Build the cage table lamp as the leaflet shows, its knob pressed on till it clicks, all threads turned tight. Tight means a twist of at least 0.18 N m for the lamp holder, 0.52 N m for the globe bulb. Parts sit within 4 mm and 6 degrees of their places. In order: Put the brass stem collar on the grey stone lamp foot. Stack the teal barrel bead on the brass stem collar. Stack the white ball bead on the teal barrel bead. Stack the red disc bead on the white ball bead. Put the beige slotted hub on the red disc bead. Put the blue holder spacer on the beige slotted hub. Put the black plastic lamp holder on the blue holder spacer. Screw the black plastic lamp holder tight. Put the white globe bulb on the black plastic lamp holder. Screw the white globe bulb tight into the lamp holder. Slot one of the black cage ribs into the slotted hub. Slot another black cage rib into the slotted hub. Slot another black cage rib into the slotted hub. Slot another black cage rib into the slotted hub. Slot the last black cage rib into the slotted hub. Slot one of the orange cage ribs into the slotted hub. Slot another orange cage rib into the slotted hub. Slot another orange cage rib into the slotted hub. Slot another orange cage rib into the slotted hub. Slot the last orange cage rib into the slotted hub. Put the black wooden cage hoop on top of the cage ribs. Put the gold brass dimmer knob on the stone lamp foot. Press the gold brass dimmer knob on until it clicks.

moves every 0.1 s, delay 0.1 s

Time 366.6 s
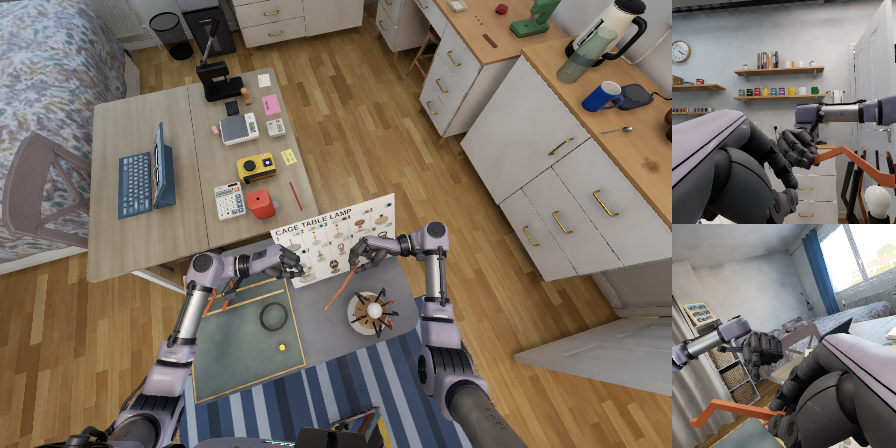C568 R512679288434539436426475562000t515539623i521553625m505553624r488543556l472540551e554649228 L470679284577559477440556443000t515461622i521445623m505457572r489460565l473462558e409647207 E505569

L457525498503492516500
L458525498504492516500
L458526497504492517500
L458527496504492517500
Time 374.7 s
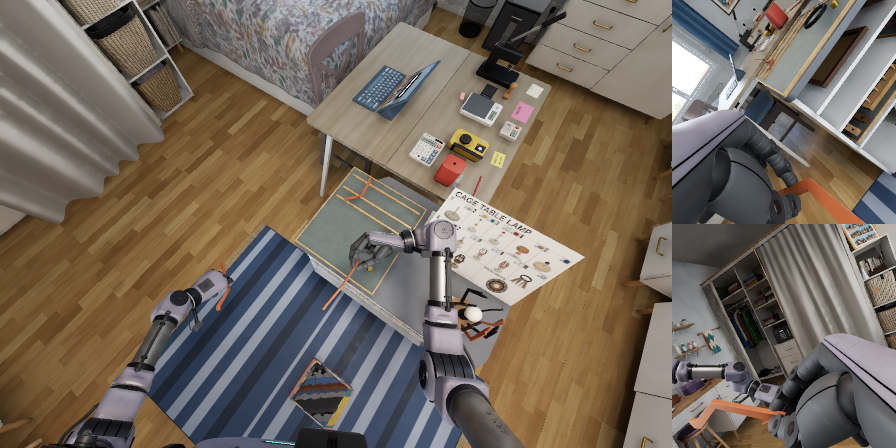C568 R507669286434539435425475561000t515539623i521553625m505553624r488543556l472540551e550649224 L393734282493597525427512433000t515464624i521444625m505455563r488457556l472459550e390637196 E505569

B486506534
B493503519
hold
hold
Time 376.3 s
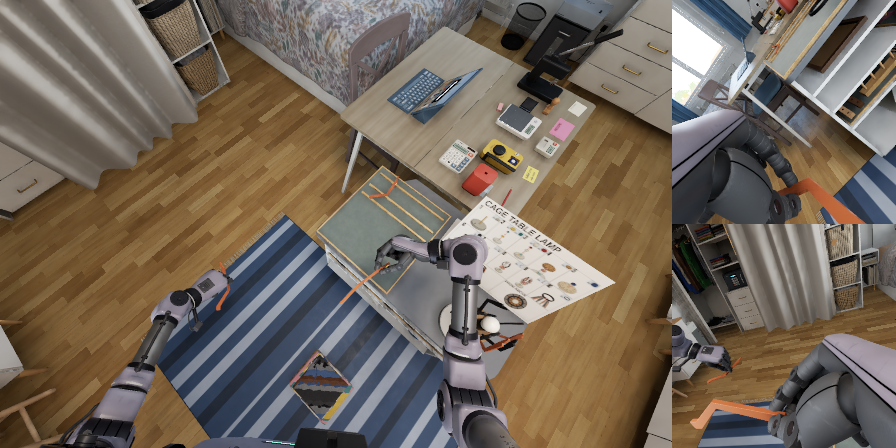C568 R533673286441565452445511583000t515539623i521553625m505553624r488543556l472540551e566653210 L400737285494596525426512434000t515464624i521444625m505455563r488457556l472459550e396640198 E505569

R539502493495520473500
R539503493495520474500
R539503493494521475500
R540503493494522475500
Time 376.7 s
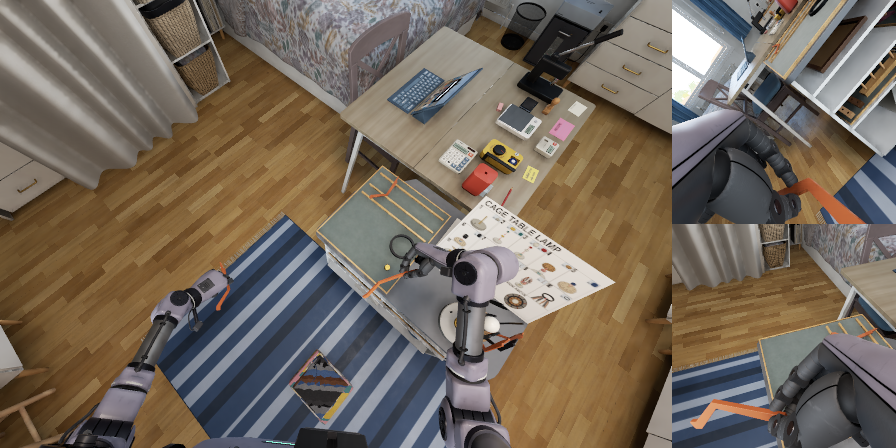C568 R551674283457582462480532593000t515539623i521553625m505553624r488543556l472540551e565654203 L400737285493596525426512434000t515464624i521444625m505455563r488457556l472459550e396640198 E505569

R539503493494521476500
R540503493494522475500
R539504493494523475500
R539504493493523475500
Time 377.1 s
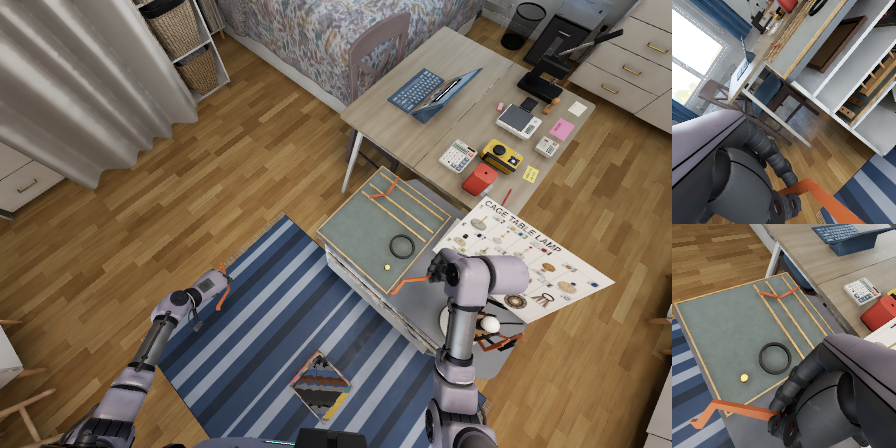C568 R569676280476591466524539589000t515539623i521553625m505553624r488543556l472540551e558654203 L400737285493596525426512434000t515464624i521444625m505455563r488457556l472459550e396640198 E505569

R537504494493522476500
R538503494494523475500
R537504494495523475500
R536504495495522476500
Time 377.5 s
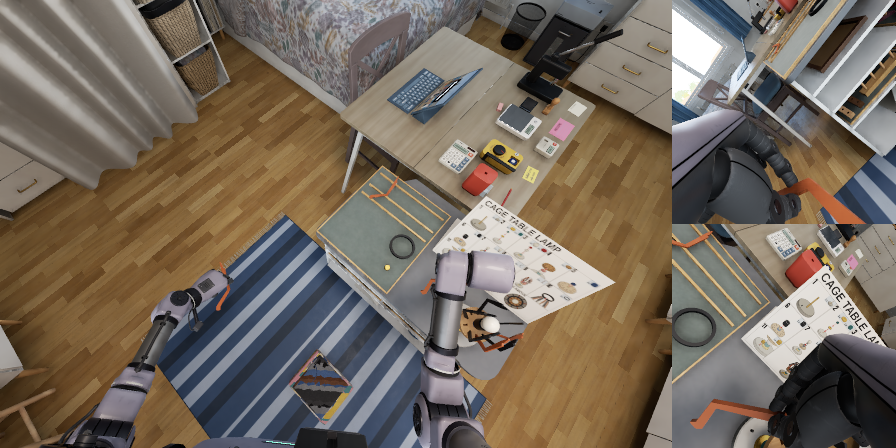C568 R586677277497593463565530570000t515539623i521553625m505553624r488543556l472540551e553655206 L400737285493596526426512434000t515464624i521444625m505455563r488457556l472459550e396640198 E505569

R533504496495521478500
R528504496496518480500
R521504497497514485500
R514502498498509490500
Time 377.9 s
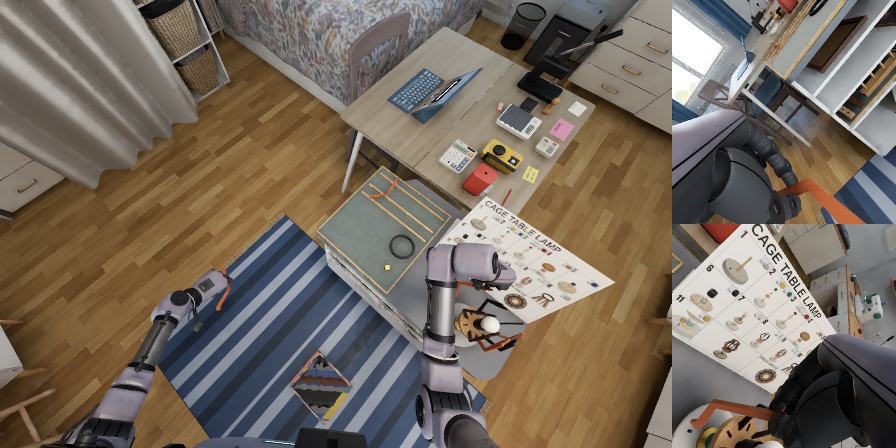C568 R601678275514589456589508544000t515539623i521553625m505553624r488543556l472540551e555654209 L400737285493596526426512434000t515464624i521444625m505455563r488457556l472459550e396640198 E505569

R508501499499505494500
hold
hold
hold
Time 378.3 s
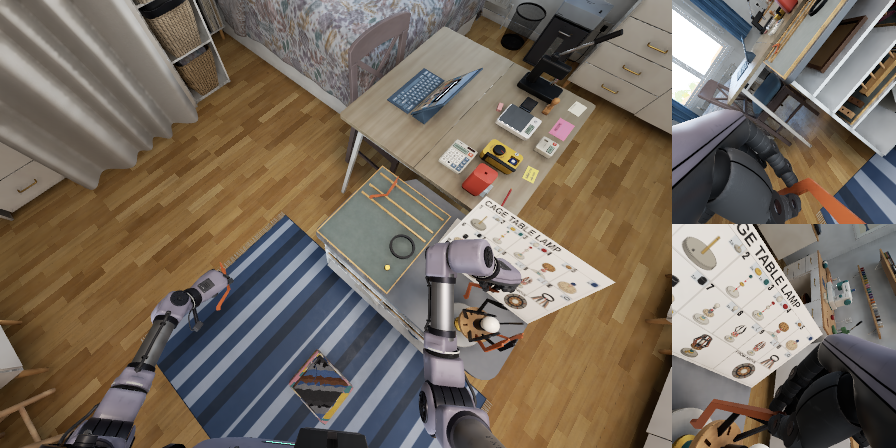C568 R605678274518587453593500536000t515539623i521553625m505553624r488543556l472540551e556654211 L400737285493596525426512434000t515464624i521444625m505455563r488457556l472459550e396640198 E505569

R502500493500499500500
R505501486
R507501480501498499500
R507501479
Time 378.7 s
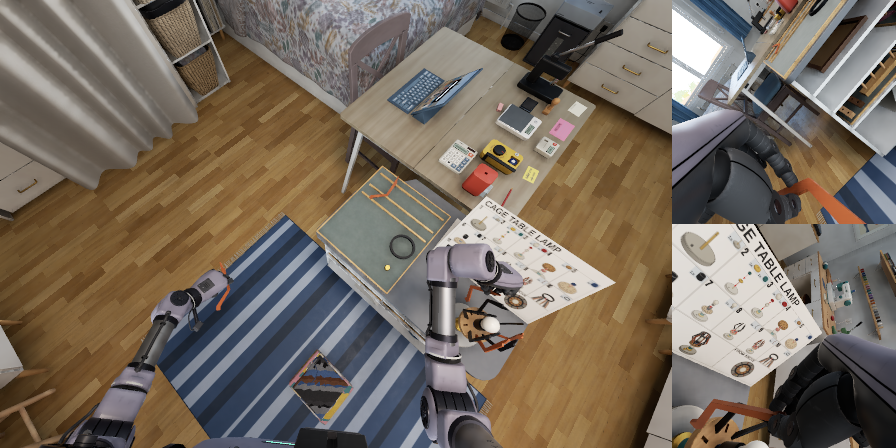C568 R606679271519587453593500537000t515539623i521553625m505553624r488543556l472540551e557654207 L400737285493596525426512434000t515464624i521444625m505455563r488457556l472459550e396640198 E505569

R507502479501498500500
R507504482501498500500
R504506488
R501507495
